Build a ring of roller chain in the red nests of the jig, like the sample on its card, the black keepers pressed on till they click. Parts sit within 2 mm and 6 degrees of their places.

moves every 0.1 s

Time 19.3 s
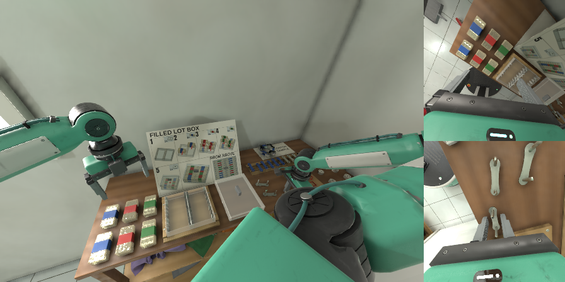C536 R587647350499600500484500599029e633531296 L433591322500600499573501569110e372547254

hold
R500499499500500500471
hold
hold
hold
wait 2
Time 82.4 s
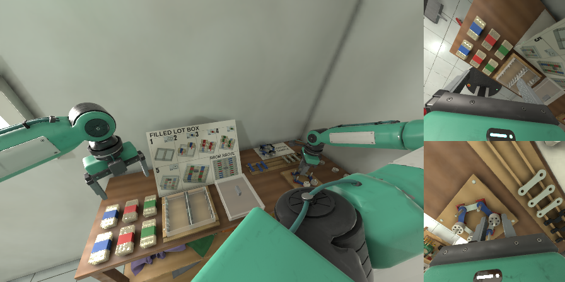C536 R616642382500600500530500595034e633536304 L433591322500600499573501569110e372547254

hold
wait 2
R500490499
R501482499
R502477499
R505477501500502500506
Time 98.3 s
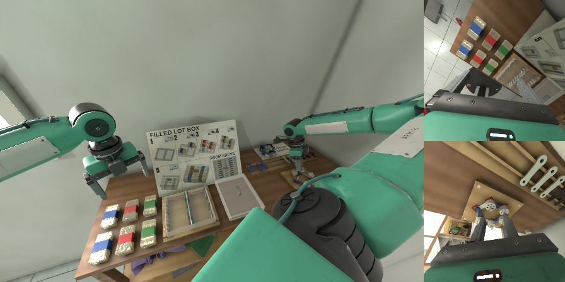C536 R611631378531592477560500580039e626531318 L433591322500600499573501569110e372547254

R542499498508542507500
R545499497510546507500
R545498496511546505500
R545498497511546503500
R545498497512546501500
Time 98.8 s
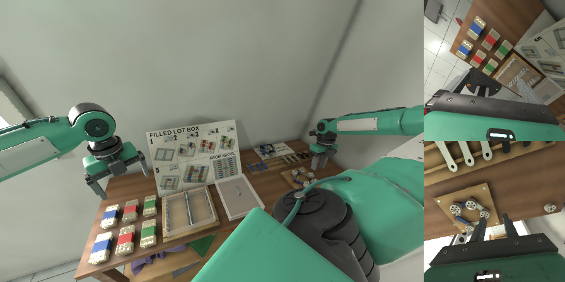C536 R633631378502598480599500512039e629529308 L433591322500600499573501569110e372547254

R545499497512546499500
R545499497512546497500
R545499497511546495500
R545499497510546493500
R544500497508545492500
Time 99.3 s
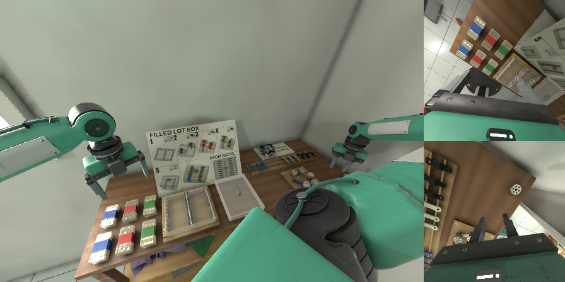C536 R657631377501600501575500433039e631528300 L433591322500600499573501569110e372547254

R542502498507543491500
R535509498505536491500
R528515498503528493500
R517517499502518496500
R508514499501509497500
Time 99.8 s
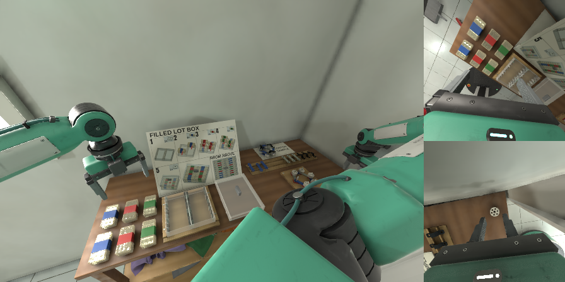C536 R674637376515599504525500403039e629528307 L433591322500600499573501569110e372547254

R502509498
R500504498
R500501499501500500500
hold
hold
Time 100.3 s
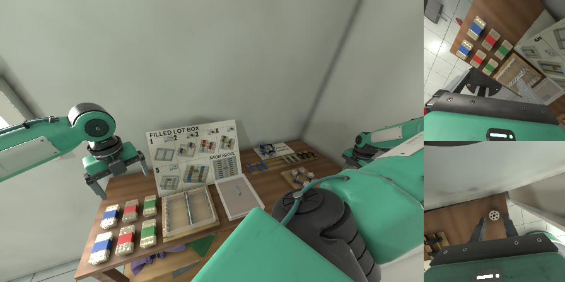C536 R674640376517598504522500403039e629529308 L433591322500600499573501569110e372547254

hold
R500502499
R501506499
R501510500
R502512500
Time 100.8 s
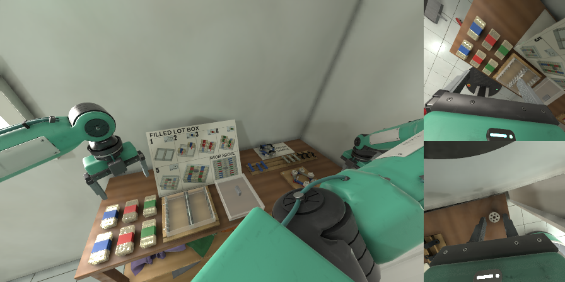C536 R675644376517598504522500403039e629531309 L433591322500600499573501569110e372547254

R502510500
R501506499
R500502499
hold
R500499499
R500499499499500500461
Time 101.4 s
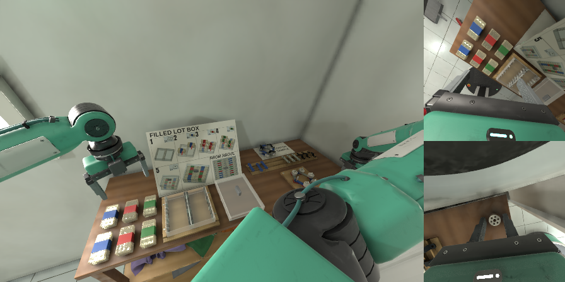C536 R675646377517598504522500403039e630533311 L433591322500600499573501569110e372547254

hold
R500499499500500500500
hold
hold
hold
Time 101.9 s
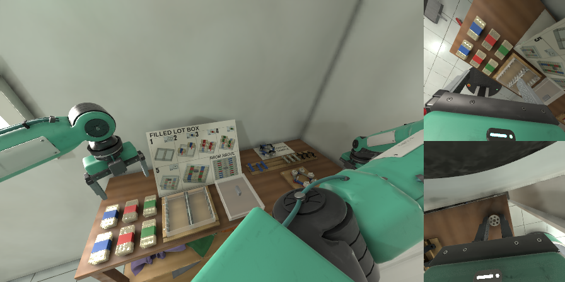C536 R675646377517598504522500403024e629534311 L433591322500600499573501569110e372547254

R500491499
R498481498
R492467497500496500500
R481459496500489500500
R462468494500478500500
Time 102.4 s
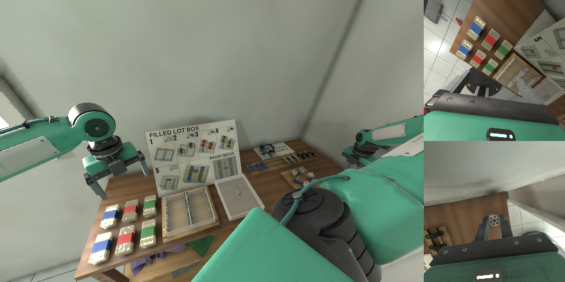C536 R671635376517598505529499404024e628525305 L433591322500600499573501569110e371547253

R444483492500469501500
R434494491500464501500
R431498491500461501500
R429500491500460501500
R429500490500461501500
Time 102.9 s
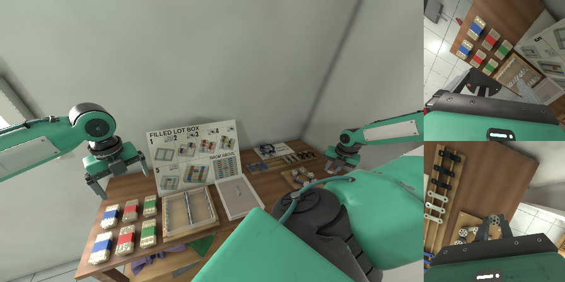C536 R639631372511599513580499441024e626515294 L433591322500600499573501569110e372547254

R430500490500461501500
R433500491500462501500
R442500492500468501500
R454501493500475501500
R471503495500484500500
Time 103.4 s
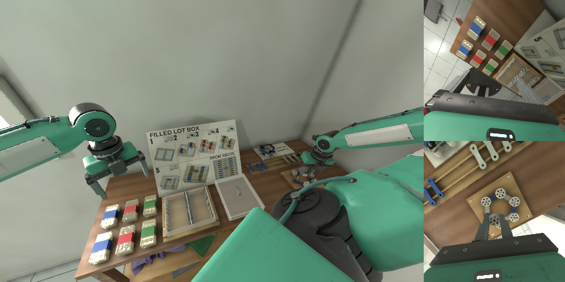C536 R607631368501599517600500497024e626513293 L433591322500600499573501569110e372547254

R485504497500491500500
hold
R498501499
hold
hold
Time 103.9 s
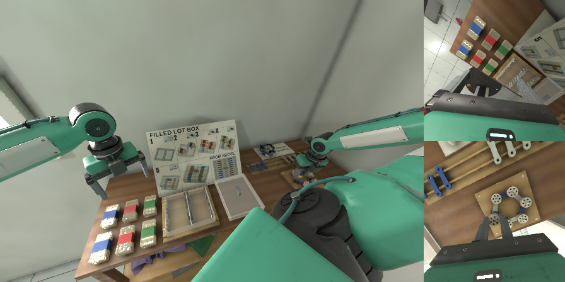C536 R603633368499599516600500505024e626514294 L433591322500600499573501569110e372547254

hold
R500502499
R500504499
R500506499
R501506499
R501508499
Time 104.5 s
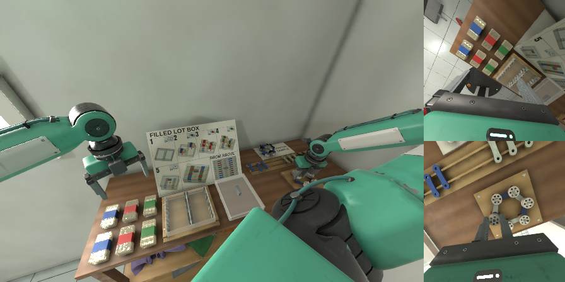C536 R603635368499599517600500505024e626515296 L433591322500600499573501569110e372547254

R500510498
R500512499
R500511499
R500508499
R499504499
